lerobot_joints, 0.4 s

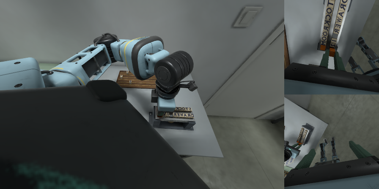R joints 147 35 -74 102 -58 114 -102, 402 -158 394, 0 0 -100, 0 -100 0, 110. L joints 111 44 -77 134 91 -100 46, 357 157 130, 0 0 -100, -70 -72 0, 17. Torso joints 384. Base. Head 50 51. Camera 172 58 481, 41 48 -78, 76 -65 0
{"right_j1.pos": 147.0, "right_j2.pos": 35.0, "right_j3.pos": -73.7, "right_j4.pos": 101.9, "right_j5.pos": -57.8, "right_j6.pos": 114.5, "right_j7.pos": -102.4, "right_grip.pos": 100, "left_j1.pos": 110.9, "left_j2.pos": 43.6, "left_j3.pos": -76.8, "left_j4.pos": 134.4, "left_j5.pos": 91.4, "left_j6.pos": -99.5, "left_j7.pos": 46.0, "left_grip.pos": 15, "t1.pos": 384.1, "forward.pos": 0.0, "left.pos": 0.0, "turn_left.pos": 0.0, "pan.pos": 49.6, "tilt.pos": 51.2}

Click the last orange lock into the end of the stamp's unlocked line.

{"right_j1.pos": 147.0, "right_j2.pos": 35.0, "right_j3.pos": -73.7, "right_j4.pos": 101.9, "right_j5.pos": -57.8, "right_j6.pos": 114.5, "right_j7.pos": -102.4, "right_grip.pos": 100, "left_j1.pos": 109.8, "left_j2.pos": 43.5, "left_j3.pos": -77.5, "left_j4.pos": 134.3, "left_j5.pos": 89.8, "left_j6.pos": -99.0, "left_j7.pos": 45.8, "left_grip.pos": 0, "t1.pos": 384.1, "forward.pos": -0.1, "left.pos": 0.1, "turn_left.pos": 0.0, "pan.pos": 49.5, "tilt.pos": 51.1}
